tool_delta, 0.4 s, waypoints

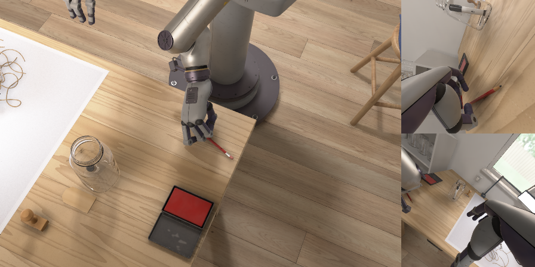R -232 746 726, 0 100 0, -35 0 -94, 106, tips 16 -12 136, 28 115 137, 5 116 138, -18 116 134. L 35 965 473, 46 83 -31, 39 12 91, 9, tips 17 -29 113, 25 -73 114, 5 -37 99, -11 -31 88. Camera 987, 1 90 44, 100 -1 0

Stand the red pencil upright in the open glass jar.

R500500500 L517505521500500500501t500500500i500500500m500500500r500500500
